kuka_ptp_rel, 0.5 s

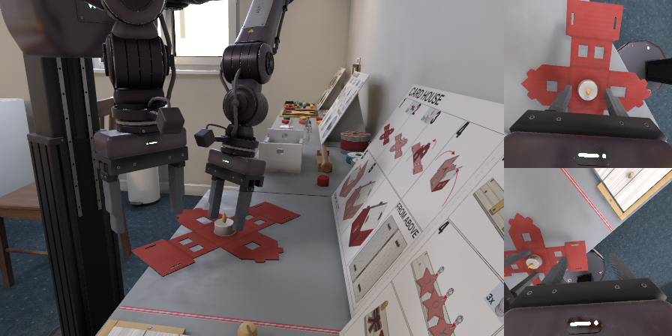R joints 90 44 -111 103 -70 -4 -21, 452 -201 101, 0 0 -100, -20 -98 0, 80. L joints 90 8 -128 85 -39 8 67, 450 -25 28, -5 -24 -97, -98 20 0, 62. Torso joints 792. Base. Camera 838 -504 310, -54 79 -29, 82 57 1

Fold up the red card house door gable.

R: PTP_REL {A1 -1.88, A2 -8.64, A3 -0.14, A4 4.68, A5 0.33, A6 -3.39, A7 12.97}
L: PTP_REL {A1 7.38, A2 6.64, A3 -1.30, A4 7.02, A5 -5.46, A6 0.69, A7 -1.46}
L: GRIP(102.2)
SET_torso({t1 -3.7})
